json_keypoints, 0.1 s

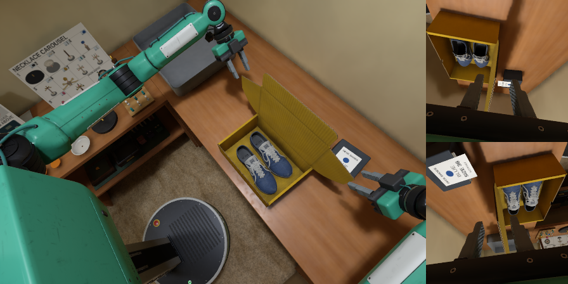R 732 -255 1096, 0 58 -81, -100 0 0, 41. L 730 250 1097, 1 -58 -81, 100 1 1, 41. Base. Camera 427 -161 1724, 9 38 -92, 79 -59 -16
{"right": {"points": [732.2, -324.9, 1193.9, 762.4, -255.2, 1096.1, 701.8, -255.3, 1096.1]}, "left": {"points": [728.1, 319.8, 1195.2, 760.3, 250.6, 1097.8, 699.4, 250.0, 1097.1]}, "base": [0.0, 0.0, 0.000]}

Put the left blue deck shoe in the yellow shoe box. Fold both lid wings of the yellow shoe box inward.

{"right": {"points": [729.3, -304.1, 1167.7, 759.5, -234.4, 1070.0, 698.9, -234.5, 1070.0]}, "left": {"points": [728.1, 298.7, 1165.1, 760.1, 229.5, 1067.6, 699.2, 229.0, 1067.0]}}
